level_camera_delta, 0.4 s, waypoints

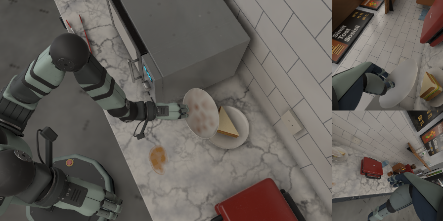R -141 630 53, 0 100 0, 95 0 -32, 81, tips 13 -10 103, 18 89 104, 3 90 105, -11 90 102. L 68 947 352, 64 72 28, -77 61 19, 0, tips 13 -35 103, 17 -46 105, 1 -43 104, -10 -41 101. Camera 1181, 0 93 36, 100 -1 0

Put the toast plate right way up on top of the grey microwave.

R499500500500500500500 L495414535506494472500t501466478i498526485m503511493r500507496
